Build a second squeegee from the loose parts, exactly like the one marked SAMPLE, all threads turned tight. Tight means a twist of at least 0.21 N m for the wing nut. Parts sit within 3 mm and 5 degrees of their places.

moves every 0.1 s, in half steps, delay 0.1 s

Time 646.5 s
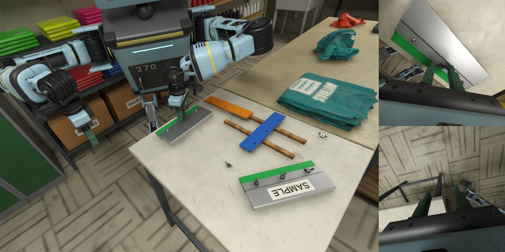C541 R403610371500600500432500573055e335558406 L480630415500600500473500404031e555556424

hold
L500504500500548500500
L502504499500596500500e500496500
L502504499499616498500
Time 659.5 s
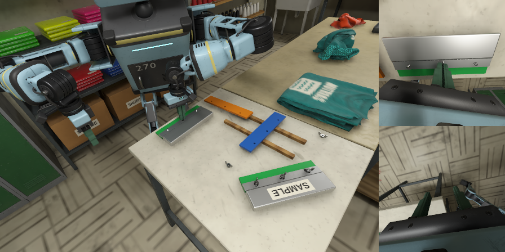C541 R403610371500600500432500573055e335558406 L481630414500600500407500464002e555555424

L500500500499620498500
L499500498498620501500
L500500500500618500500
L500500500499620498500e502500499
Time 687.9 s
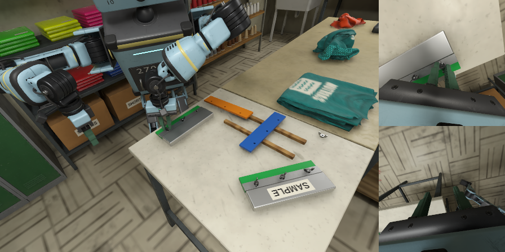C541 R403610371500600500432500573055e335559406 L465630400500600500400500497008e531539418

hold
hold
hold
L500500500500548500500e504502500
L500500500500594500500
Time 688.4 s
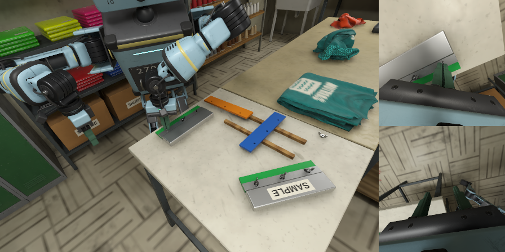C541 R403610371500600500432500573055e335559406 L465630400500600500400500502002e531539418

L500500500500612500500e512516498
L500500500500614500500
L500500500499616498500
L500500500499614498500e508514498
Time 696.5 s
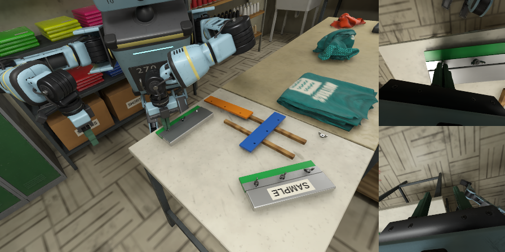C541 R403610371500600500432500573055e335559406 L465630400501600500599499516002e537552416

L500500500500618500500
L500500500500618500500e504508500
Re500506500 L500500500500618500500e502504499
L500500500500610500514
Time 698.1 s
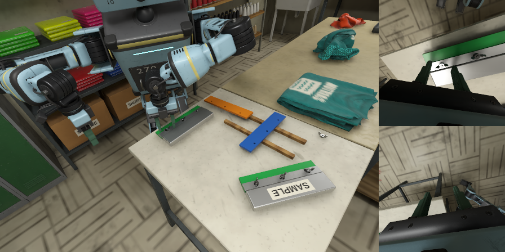C541 R403610371500600500432500573055e335560406 L465630400500600500595500531047e537551417

L500498500500380500500e497484502
L500500500501380502500
L500500500500380500500e494486501
L500502500500380500500
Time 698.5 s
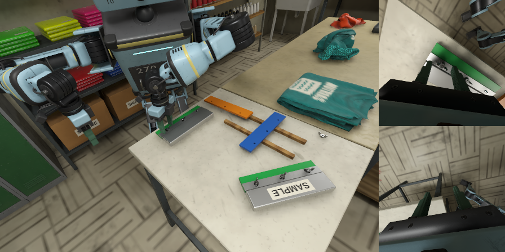C541 R403610371500600500432500573055e335559406 L465630400500600500525500597047e535548417

L500500500500382500500e492482502
L500500500501382502500
L500498500501380502500e490480503
L500498500500380500500
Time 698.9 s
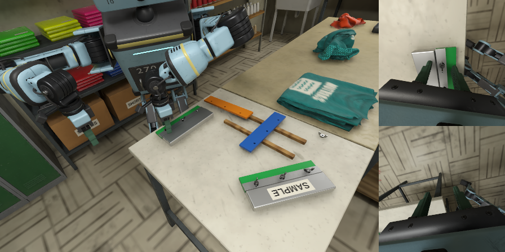C541 R403610371500600500432500573055e335559406 L465630400500600500441500581047e534544417

L500500500500380500500e489476504
L498500501500380500500
L500500500501380502500e489478504
L500500500499382503500
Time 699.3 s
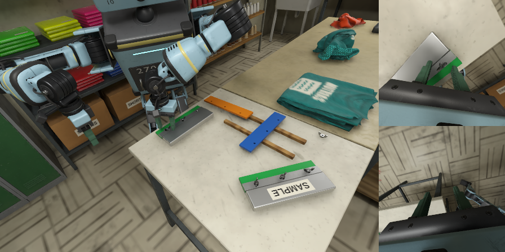C541 R403610371500600500432500573055e335560406 L465630400501600500401501515047e532541418

L500500500500382500500e485474506
L500500500500382500500
L500500500500380500500
L498500501501382502500e482472508
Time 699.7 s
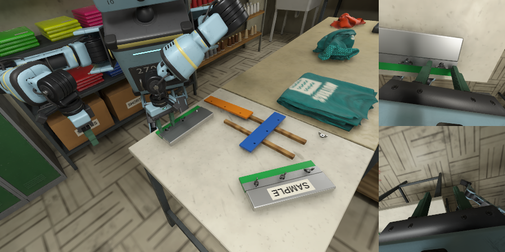C541 R403610371500600500432500573055e335560406 L465630400501600500433500426047e528535419

L500500500501382502500
L500498500500390500460
L500500500500430500460
L500500500500474500460
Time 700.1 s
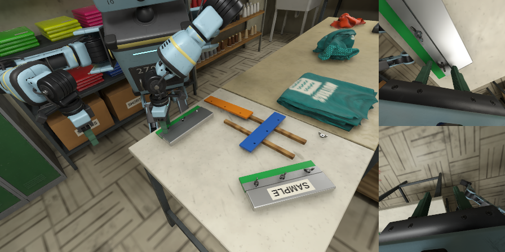C541 R403610371500600500432500573055e335560406 L465630400501600500497500400041e524530421

L500500500500496500467
hold
hold
hold
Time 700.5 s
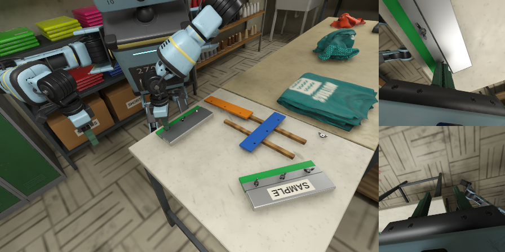C541 R403610371500600500432500573055e335560406 L465630400500600500502500400002e524530421

hold
L500500500500550500500e508506498
L500500500500600500500
L500500500500618500500
L500500500500618500500e521526493
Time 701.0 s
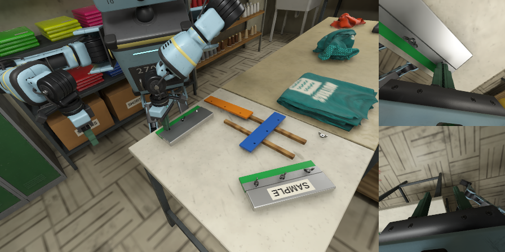C541 R403610371500600500432500573055e335559406 L465630400500600500447500415002e527534420

L500500500500618500500
L500500500499620498500
L500500500499620498500e516522496
L500500500500618500500
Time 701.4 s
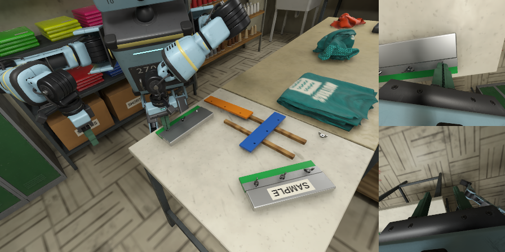C541 R403610371500600500432500573055e335559406 L465630400500600500403500476002e530538418

L500500500500620500500e512516498
L500500500500620500500
L500500500499620498500
L500500500500618500500e508516498
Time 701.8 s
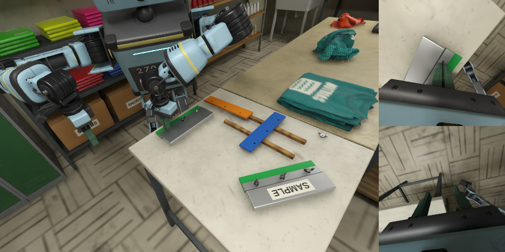C541 R403610371500600500432500573055e335559406 L465630400500600500427500568002e533544417

L500500500500620500500
L500500500500620500500
L500498500499620498500e508516498
L500498500499620498500e502506499
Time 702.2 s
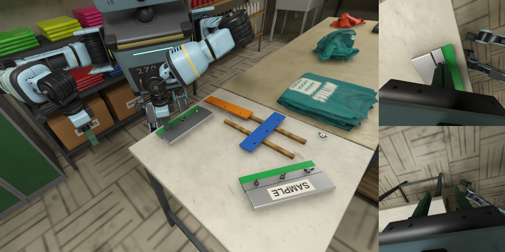C541 R403610371500600500432500573055e335560406 L465630400500600500507500600002e535548417

L500498500499620498500
L500498500499618498500e503514498
L500498500499620498500
L500498500499618498500e502508499
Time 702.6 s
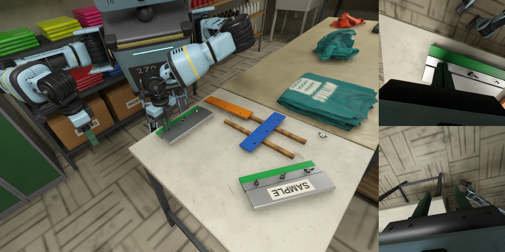C541 R403610371500600500432500573055e335559406 L465630400500600500575500566002e536550417

L500498500500618500500
L500498500500620500500e504508500
L500498500499620498500
L500498500499620498500e503508498
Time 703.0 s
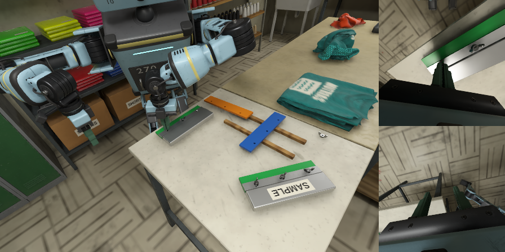C541 R403610371500600500432500573055e335559406 L465630400501600500596500473002e537553416

L500500500500620500500e504504500
L500498500500612500514
L502498499500570500500
L500500500500526500500
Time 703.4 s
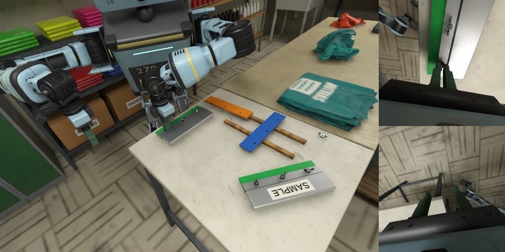C541 R403610371500600500432500573055e335559406 L465630400501600500553500415016e538554416

hold
L500500500500492500531
L500500500500452500500e500494500
L500500500500412500500
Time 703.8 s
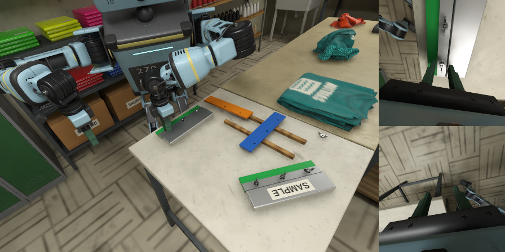C541 R403610371500600500432500573055e335559406 L465630400501600500557500418037e537554416

L500500500501392502500e498492501
L500500500501388502500
L500500500500386500500e497484502
L500502500500386500500
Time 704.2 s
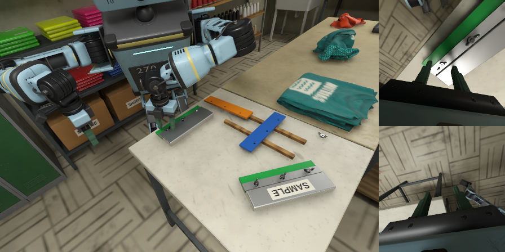C541 R403610371500600500432500573055e335559406 L465630400500600500598500483047e537553417

L500498500500386500500
L500498500500388500500e497484502
L500500500500388500500
L500500500500388500500
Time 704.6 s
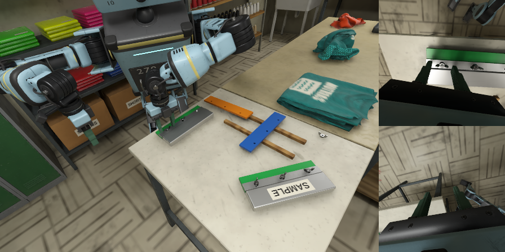C541 R403610371500600500432500573055e335560406 L465630400500600500572500569047e536549417

L500500500500386500500e494486501
L500500500500388500500
L500500500500388500500e494486501
L500500500501394502479
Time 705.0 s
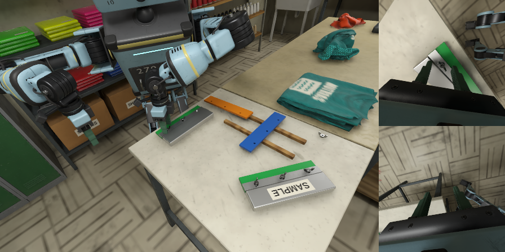C541 R403610371500600500432500573055e335560406 L465630400501600500507500600047e535547417

L500500500501434502500
L500502500500476500500
L500500500
hold
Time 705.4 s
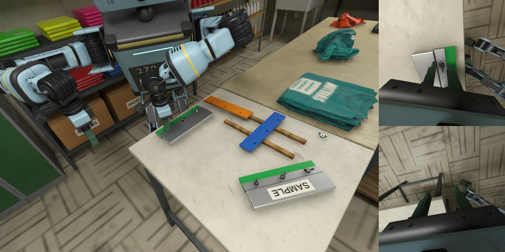C541 R403610371500600500432500573055e335560406 L465630400500600500467500594026e535546417

hold
hold
L500500500500500500474
hold
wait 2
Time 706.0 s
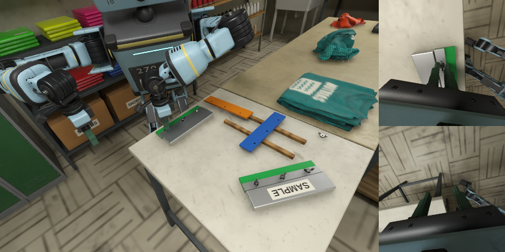C541 R403610371500600500432500573055e335560406 L465630400500600500467500594006e535546417

hold
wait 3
L500512500500516500500e497500499
L500522500500534500500
L500524500500560500500
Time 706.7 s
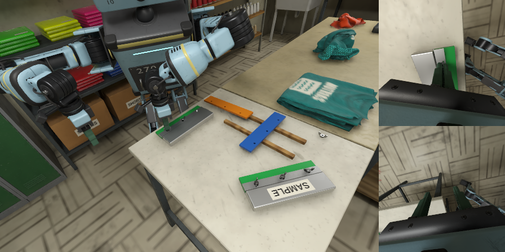C541 R403610371500600500432500573055e335560406 L465630400500600500475500597003e534546417

L502522499500580500500
L502522499502590499500e503518496
L502522499499592498500e498512497
L502522499499592498500e503520496
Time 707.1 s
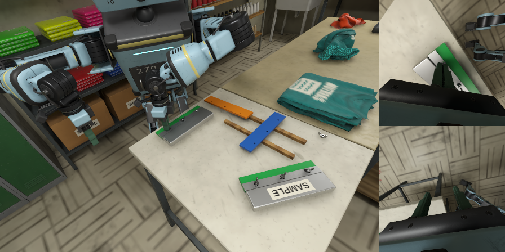C541 R403610371500600500432500573055e335560406 L465630400500600500524500597003e535548417

L502522499500594500500e503522496
L502522499502592499500e503520496
L502522499500592500500e501516497
L502522499500592500500
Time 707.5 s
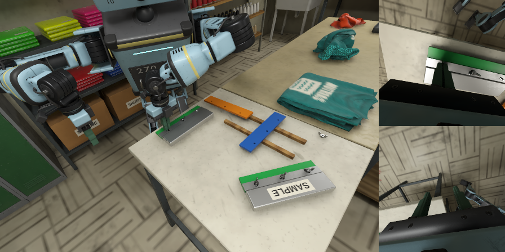C541 R403610371500600500432500573055e335559406 L465630400500600500584500554002e536550417

L502522499499590498500
L501522497499574498500
L501522497500556500500
L501522497500548500500e500512496
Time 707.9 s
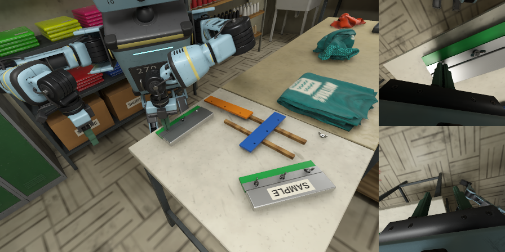C541 R403610371500600500432500573055e335560406 L465630400500600500600500503002e537552416

L501522497500546500500e496508497
L501522497500546500500
L501522497500546500500
L499522498500546500500
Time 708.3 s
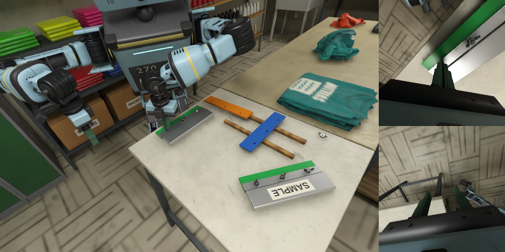C541 R403610371500600500432500573055e335559406 L465630400500600500594500466002e537552416

L499522498500544500500
L499522498500534500500
L499522498500524500500
L499522498500518500500
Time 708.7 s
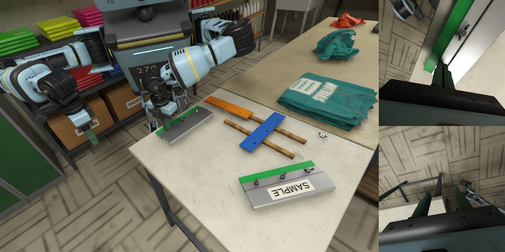C541 R403610371500600500432500573055e335559406 L465630400500600500583500444002e537553416

L499522498500516500500e496506497
L499522498500516500500
L499522498500518500500
L499522498500518500500
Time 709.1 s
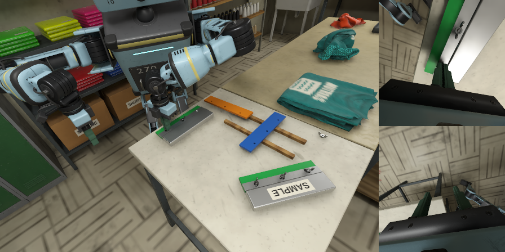C541 R403610371500600500432500573055e335560406 L465630400501600500577499436003e537553416

L499522498501518502500
L499522498501518502500
L499502498500498500500
hold
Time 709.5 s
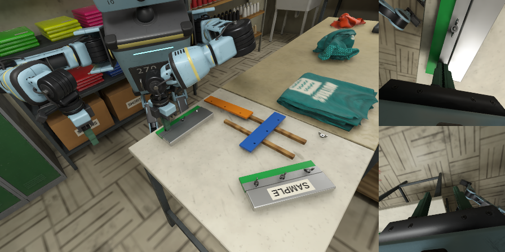C541 R403610371500600500432500573055e335560406 L465630400500600500569500428003e537553416

hold
L500502500
hold
L500502500500500500520
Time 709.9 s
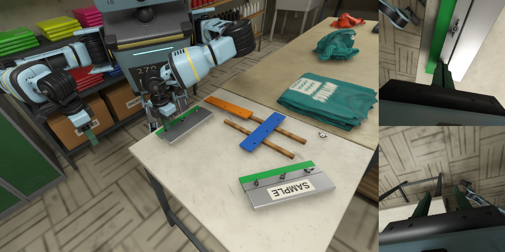C541 R403610371500600500432500573055e335560406 L465630400500600500572499430002e537553416

hold
hold
hold
hold
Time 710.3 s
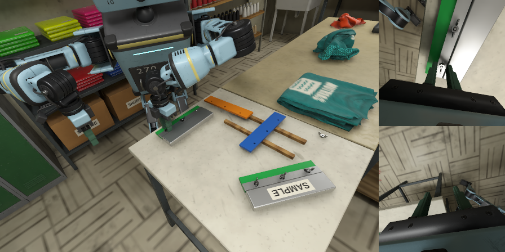C541 R403610371500600500432500573055e335560406 L465631400500600500572499430022e537553416

hold
L519474496500486500528
L543450492500470500500
L580456487500450500500e567470534
L610480484500434500500e588478547
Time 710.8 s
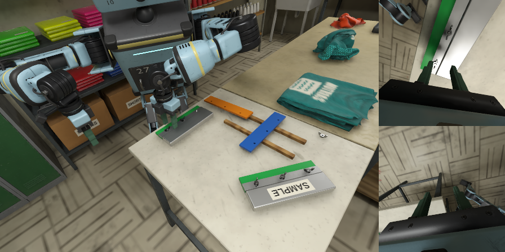C541 R403610371500600500432500573055e335559406 L474623398501600499585499447050e546549420

L624494481500428500500e592490554
L627498482500428500500e588496559
L629500481500426500500e580500561
L629500481500426500500e575504564
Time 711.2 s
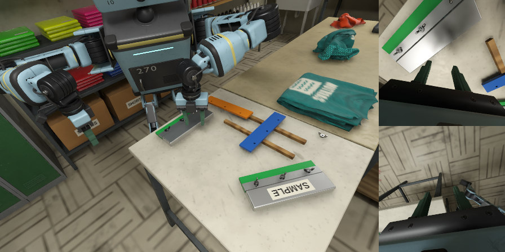C541 R403610371500600500432500573055e335560406 L498622394500600499600500492050e561547429

L627500482502426499500e564506561
L627500482502426499500e557508560
L628500479500426500500e547506556
L629502481500428500500e541508553
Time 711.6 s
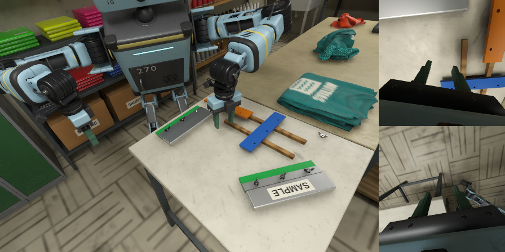C541 R403610371500600500432500573055e335560406 L529622389500600500585500553050e578549446

L628500479500428500500e534506548
L627502482500426500500
L629498481499426498500
L625500482501428497500
